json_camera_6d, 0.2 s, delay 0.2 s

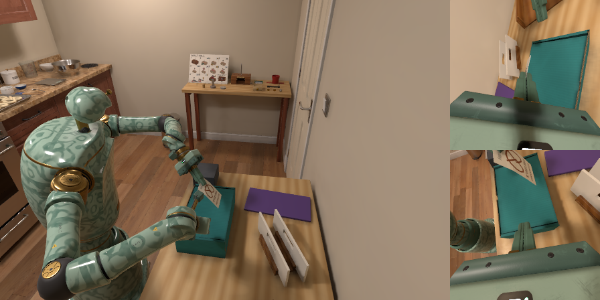R -92 248 865, 11 28 95, 99 9 -14, 0. L -87 127 988, 56 80 -19, -66 58 48, 0. Base. Camera 842, -1 -85 -53
{"right": {"position": [-0.092, 0.248, 0.865], "rotation": [0.121, -0.955, 0.271, 0.987, 0.086, -0.137], "gripper": 0.000}, "left": {"position": [-0.087, 0.127, 0.988], "rotation": [-0.497, 0.141, -0.856, -0.661, 0.578, 0.479], "gripper": 0.000}, "base": [0.000, 0.000, 0.000]}

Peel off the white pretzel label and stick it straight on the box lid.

{"right": {"position": [-0.092, 0.248, 0.865], "rotation": [0.120, -0.955, 0.271, 0.987, 0.085, -0.138], "gripper": 0.005}, "left": {"position": [-0.086, 0.128, 0.990], "rotation": [-0.498, 0.134, -0.856, -0.656, 0.587, 0.474], "gripper": 0.002}, "base": [0.000, 0.000, -0.001]}
